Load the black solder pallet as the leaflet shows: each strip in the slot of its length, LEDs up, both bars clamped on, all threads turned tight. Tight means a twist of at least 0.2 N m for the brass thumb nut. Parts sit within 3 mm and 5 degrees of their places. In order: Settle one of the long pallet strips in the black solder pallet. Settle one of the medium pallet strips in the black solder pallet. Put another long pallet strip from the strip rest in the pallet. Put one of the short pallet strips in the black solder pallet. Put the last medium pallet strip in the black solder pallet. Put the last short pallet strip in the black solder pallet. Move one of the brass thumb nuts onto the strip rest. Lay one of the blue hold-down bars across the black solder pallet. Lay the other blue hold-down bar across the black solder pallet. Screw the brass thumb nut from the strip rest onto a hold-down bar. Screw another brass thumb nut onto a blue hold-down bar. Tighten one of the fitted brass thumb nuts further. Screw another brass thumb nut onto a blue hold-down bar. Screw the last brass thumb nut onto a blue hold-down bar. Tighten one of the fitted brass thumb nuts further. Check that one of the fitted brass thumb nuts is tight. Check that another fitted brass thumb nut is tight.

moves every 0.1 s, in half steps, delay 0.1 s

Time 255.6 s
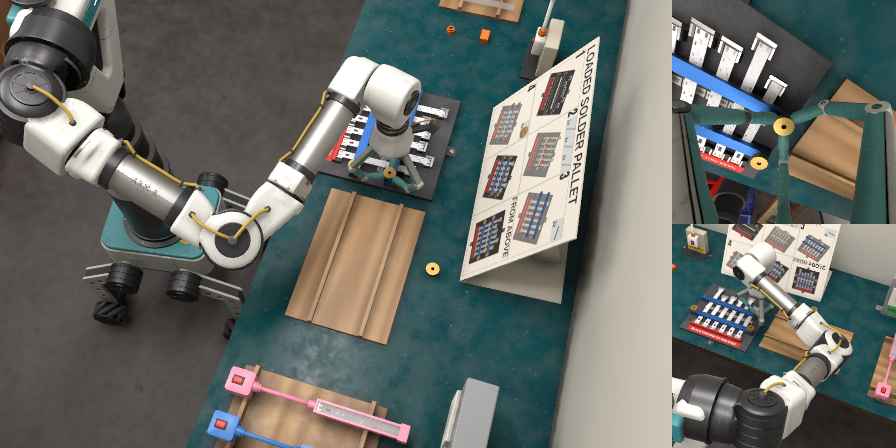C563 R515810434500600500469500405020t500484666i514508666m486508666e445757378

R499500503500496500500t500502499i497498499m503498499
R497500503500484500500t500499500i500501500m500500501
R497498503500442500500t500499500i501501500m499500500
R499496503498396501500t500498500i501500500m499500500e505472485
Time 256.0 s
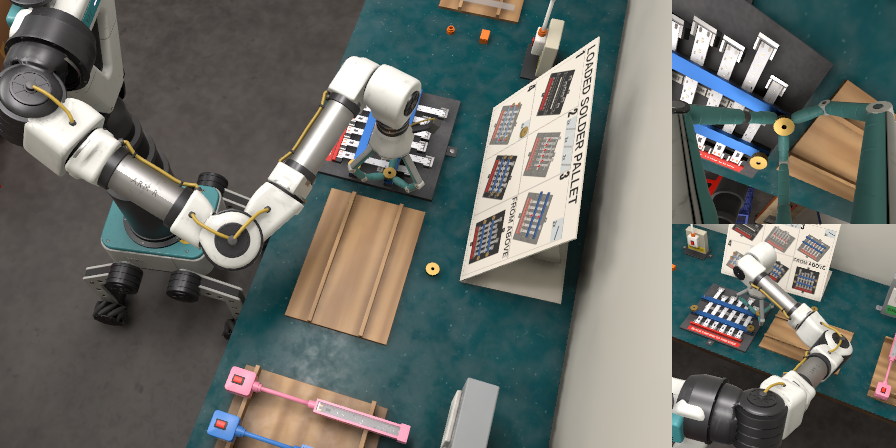C563 R515810434500600500473500404022t500483666i515509666m485508667e445757378

R499494503498362501500t500498500i502500500m498501500
R498492501500346500500t500497500i502501500
R498494501500340500500t500498500m498501500
R498496501500336500500e504466483
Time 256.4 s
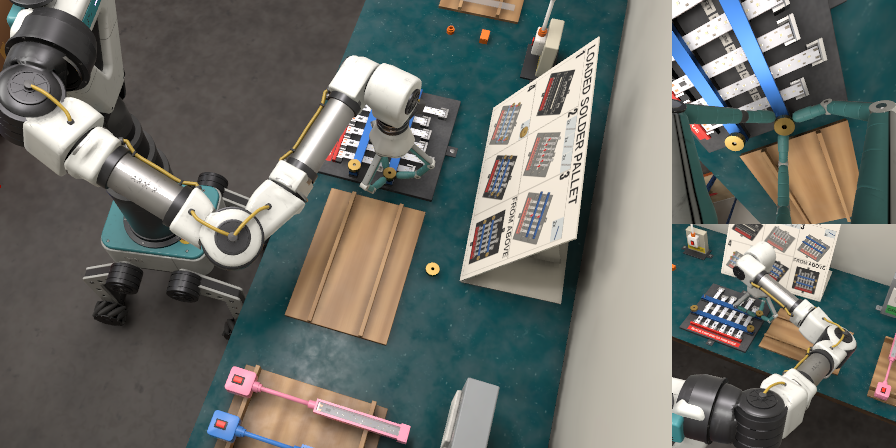C563 R515810434500600500544500410027t500480666i517510667m482509667e446753376

R498498501500336500500
R499498503500336500500t500499500i501500500m500501500
R499498503500336500500t500499501i501500501m500501501
R499496503500336500500t500499501e505470491
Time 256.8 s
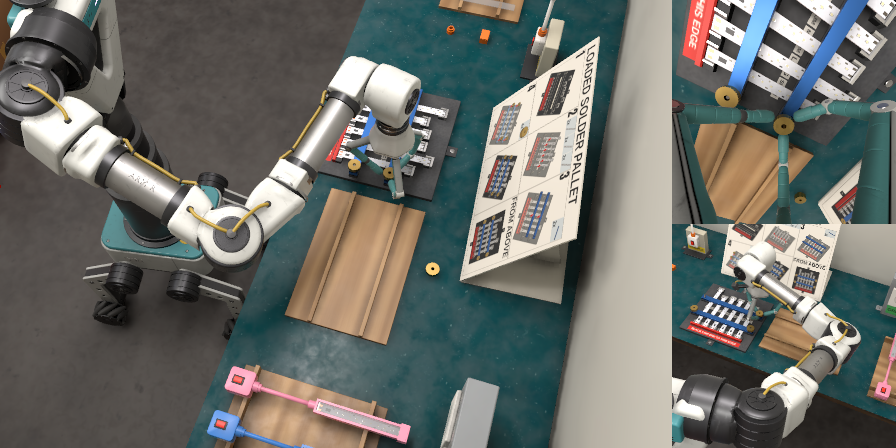C563 R515810434500600500598500478030t500479666i518510667m481510667e446748374

R498496501500336500500
R498496501500336500500
R498498501500336500500
R498498501500336500500
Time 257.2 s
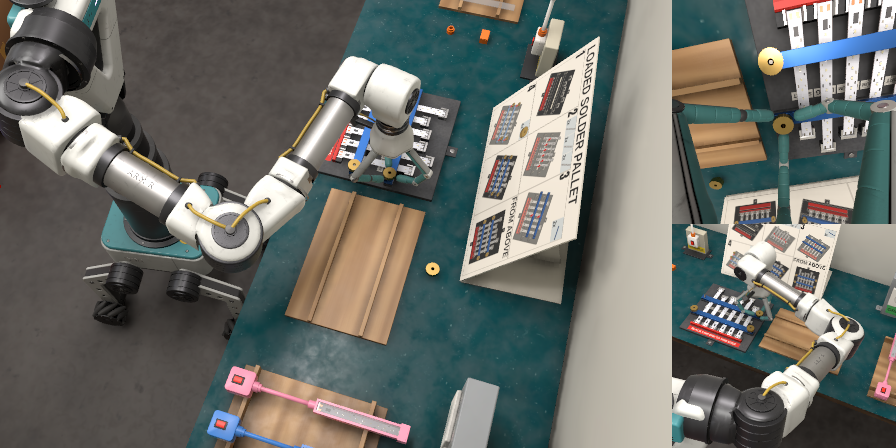C563 R515809434500600500578500563031t500478667i519510668m481511668e447744372

R499498503500336500500e505476496
R499498503498336501500
R499496503500338500500
R497496503500338500500
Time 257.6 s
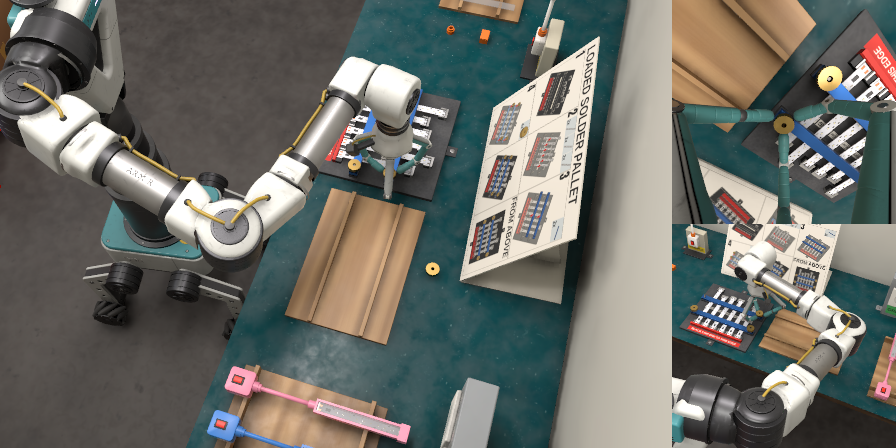C563 R515809434500600500500500600031t500478667i519510668m481511668e447740371

R498496501500336500500e503480497
R498496501500336500500
R499498503500336500500
R499498503500336500500
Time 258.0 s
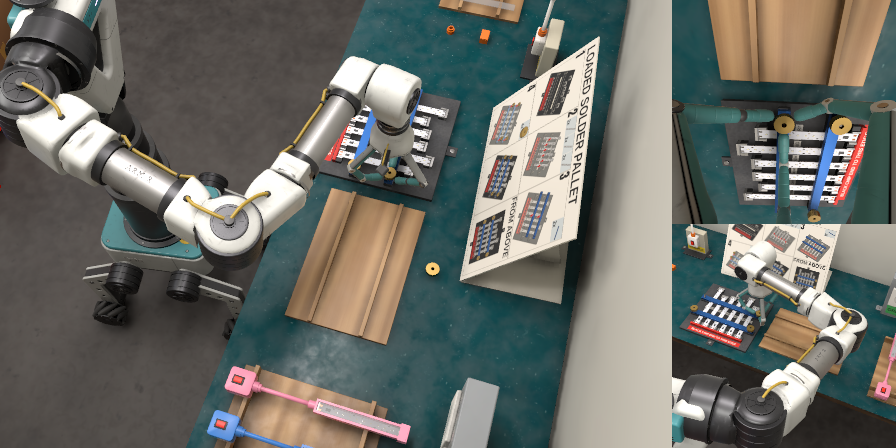C563 R514809434499600500422499563031t500478667i519510668m481511668e448737371

R498498501499336498500e501482497
R498498501500336500500
R499500503500336500500
R499502503500344500500
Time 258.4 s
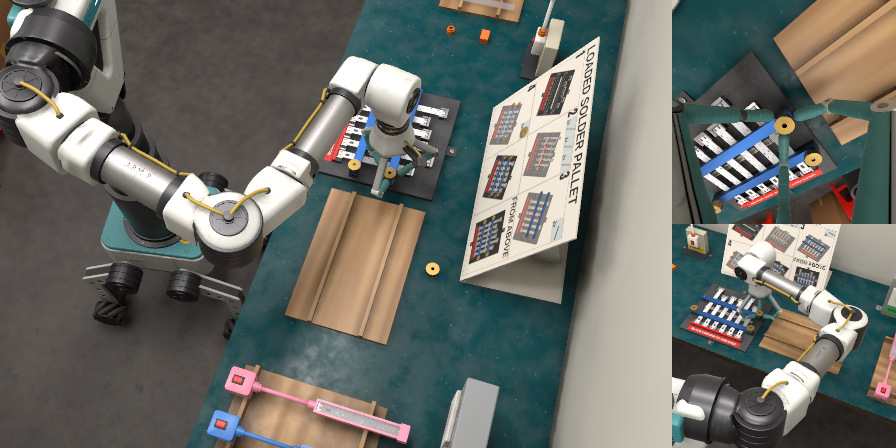C563 R515809434500600500402500478031t500478667i519510668m481511668e448734371

R499502503500386500500
R496500502500434500500
hold
hold
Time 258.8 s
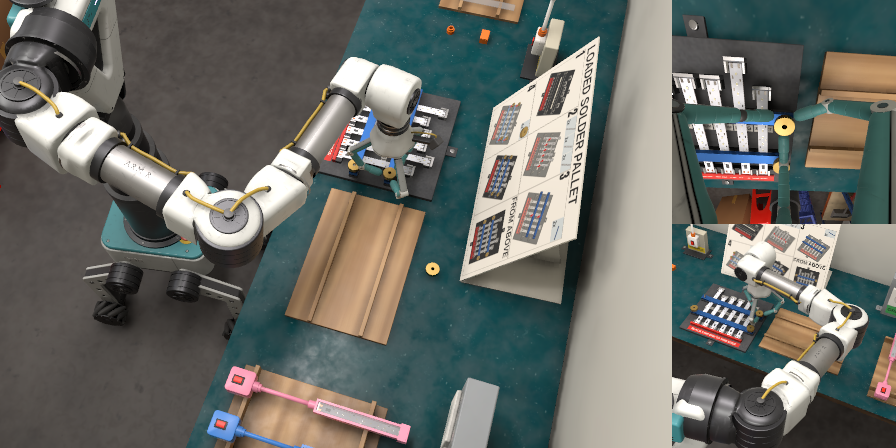C563 R515810434500600500431499427031t500478667i519510668m481511668e448733371

R499498503
hold
Rt500503500i497499500m503499500
R499498503500504500500t500505500i495498500m505498500
R499498503500514500500t500505500i496498500m504498500
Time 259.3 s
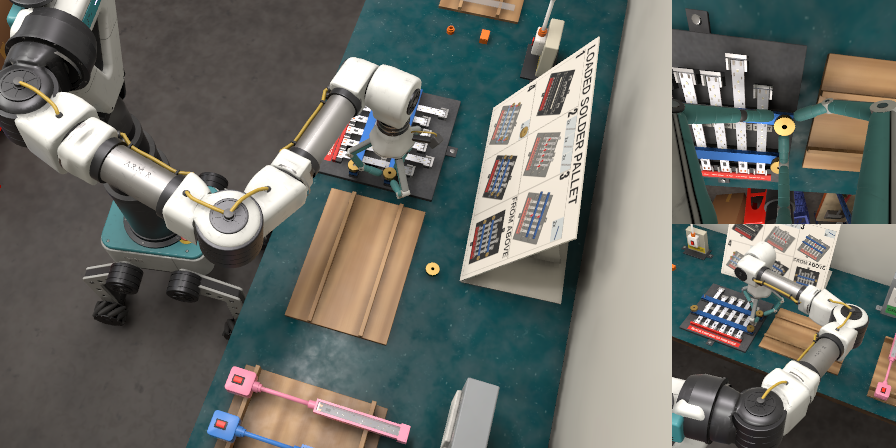C563 R515810434500600500433500426029t500479667i518510668m482510668e448733371

R498498501500554500500t500505500i496497500m504497500e499500498
R498498501500596500500t500502498i497498498m503498498
R498498501500630500500t500507495i490495494m509495494
R498498501499646498500t500511493i485493491m514492491
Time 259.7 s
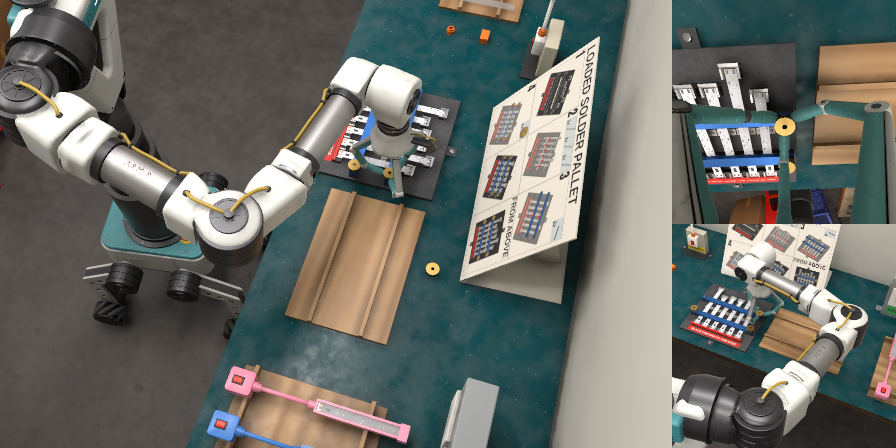C563 R515810434499600500418500443022t500483668i515508668m485509668e448733371

R499496503499652498500t500509495i488495494m510494494
R497496503500654500500t500509495i487494493m512493493e498512501
R497496503500654500500t500510494i486494492m513491492
R497496503500654500500t500512493i484494491m514490491
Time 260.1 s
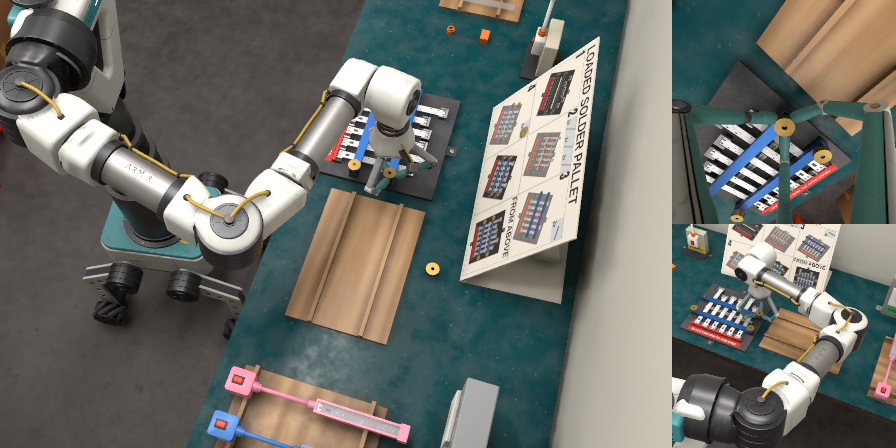C563 R515810434500600500402500520019t500484666i514507667m486509667e448736371

R497496503498654501500
R497496503498654501500
R498496505500654500500e500516504
R500496504499654498500
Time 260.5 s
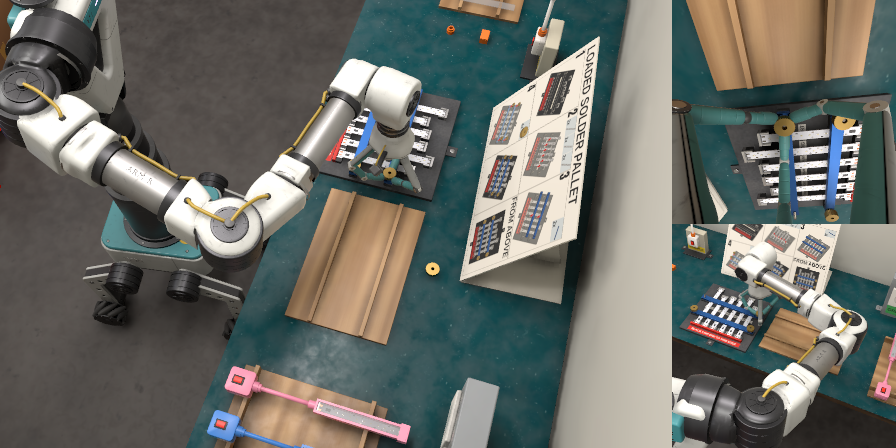C563 R514810434499600500450500586019t500485666i514507666m486509666e448739371

R500496504499654498500
R500496504498654501500
R500496504500654500500e499518507
R500496504500654500500
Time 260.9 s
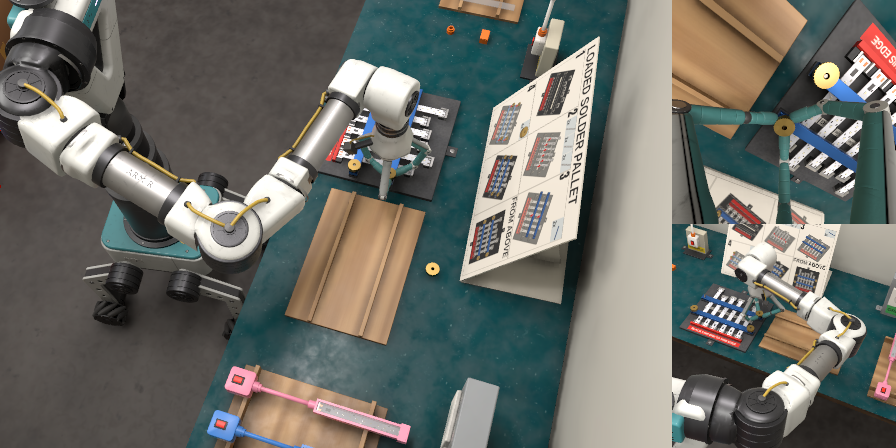C563 R514811434500600500531500595019t500485666i514507666m486508666e447742371

R500496504500656500500i484495492
R502496504498656501500
R501496502498656501500e499522509
R501496502498654501500
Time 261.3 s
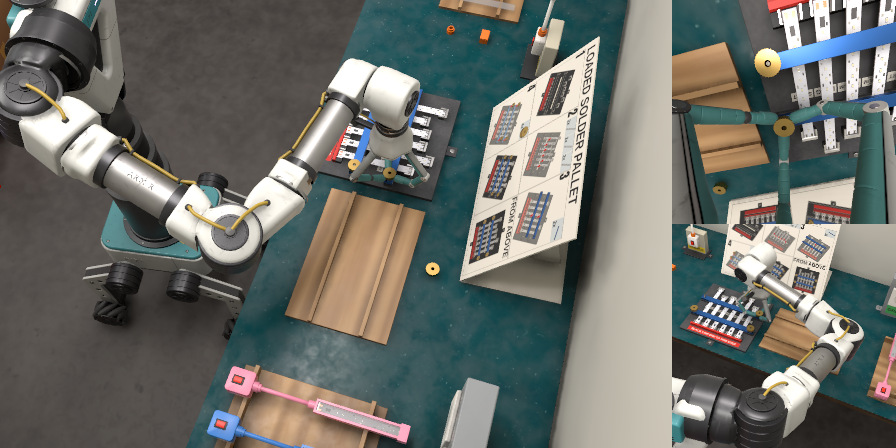C563 R514811434500600500592500540019t500485666i514507666m486508666e447745373

R501496502500654500500
R501496502500654500500
R501496502500654500500e496524510
R501496502500654500500
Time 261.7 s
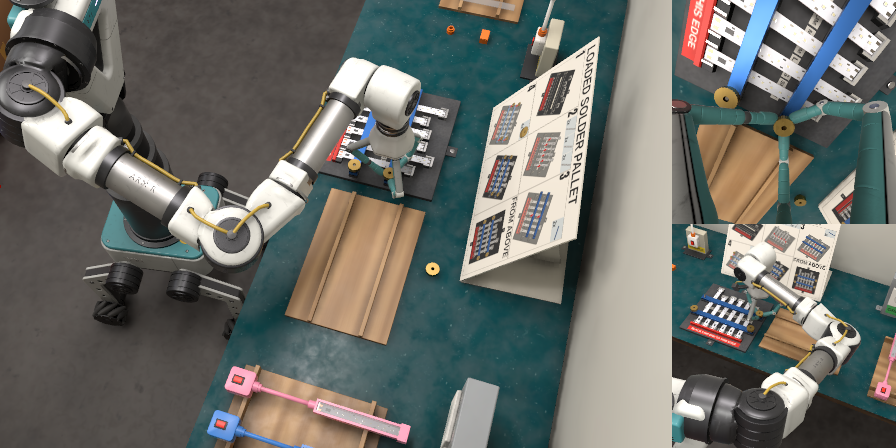C563 R514811434500600500591500458019t500485666i513507666m486508666e446749374

R498496501500654500500t500511494i484496492
R498496501500656500500
R498496501498656501500e495530515
R498496501498648501500
